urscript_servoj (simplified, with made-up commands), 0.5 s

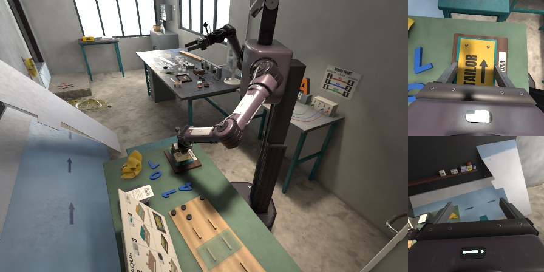R joints -12 59 61 144 -73 -9 -73, 451 -312 588, 93 23 -29, 23 -97 -2, 110. L joints 45 44 -83 87 -31 -9 -130, 485 89 68, 26 -51 -82, -90 -44 0, 85. Torso joints 887. Base. Camera 334 1091 878, 0 -82 -57, -100 -2 2
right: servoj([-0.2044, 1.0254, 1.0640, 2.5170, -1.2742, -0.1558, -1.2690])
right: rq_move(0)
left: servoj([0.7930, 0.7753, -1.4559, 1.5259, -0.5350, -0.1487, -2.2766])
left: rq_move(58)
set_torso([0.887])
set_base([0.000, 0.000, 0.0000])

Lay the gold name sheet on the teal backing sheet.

left: servoj([0.7861, 0.7629, -1.4612, 1.5029, -0.5241, -0.1422, -2.2868])
left: rq_move(23)
set_base([0.000, 0.000, -0.0002])
